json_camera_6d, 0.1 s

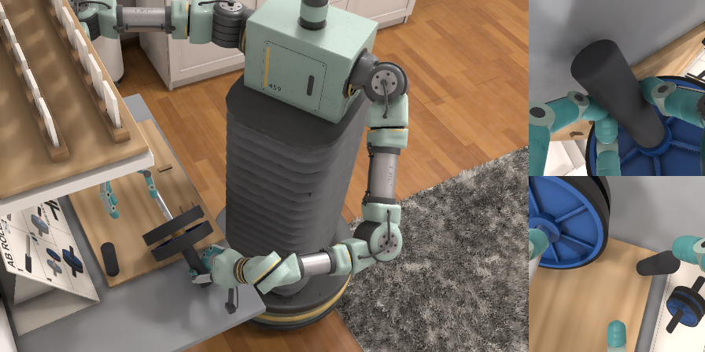R -325 62 1338, 26 91 32, -93 33 -17, 103, tips 0 -65 147, 48 28 147, -50 29 147. L -157 225 1417, -71 6 70, -63 41 -66, 21, tips 0 28 147, 6 -12 141, -4 -13 140. Base. Camera 2026, 8 -64 -76
{"right": {"position": [-0.325, 0.062, 1.338], "rotation": [0.262, 0.249, -0.933, -0.929, 0.326, -0.174], "gripper": 0.103, "thumb": [0.000, -0.065, 0.147], "index": [0.048, 0.028, 0.147], "middle": [-0.050, 0.029, 0.147]}, "left": {"position": [-0.157, 0.225, 1.417], "rotation": [0.323, 0.911, 0.255, -0.627, 0.408, -0.664], "gripper": 0.021, "thumb": [0.000, 0.028, 0.147], "index": [0.006, -0.012, 0.141], "middle": [-0.004, -0.013, 0.140]}, "base": [0.000, 0.000, 0.000]}

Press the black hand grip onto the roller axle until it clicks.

{"right": {"position": [-0.347, 0.091, 1.321], "rotation": [0.378, 0.357, -0.854, -0.918, 0.266, -0.295], "gripper": 0.084, "thumb": [0.000, -0.057, 0.147], "index": [0.038, 0.022, 0.147], "middle": [-0.040, 0.023, 0.147]}, "left": {"position": [-0.157, 0.226, 1.417], "rotation": [0.326, 0.911, 0.251, -0.626, 0.407, -0.665], "gripper": 0.006, "thumb": [0.001, -0.004, 0.131], "index": [-0.013, 0.008, 0.123], "middle": [0.013, 0.007, 0.124]}, "base": [0.000, 0.000, 0.000]}
